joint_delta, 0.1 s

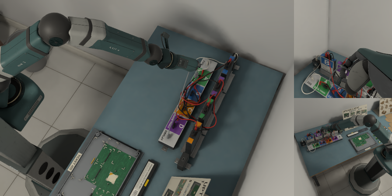R joints 54 49 85 -1 44, 515 -562 253, 50 2 -87, 5 -100 1, 0, tips 17 39 106, 20 48 107, 7 45 62. Torso joints 770. Base. Camera -184 -812 1431, 37 26 -89, 45 -89 -7

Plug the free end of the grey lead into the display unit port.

R501491513497499500t502508496i502492495m500500500 B500500500
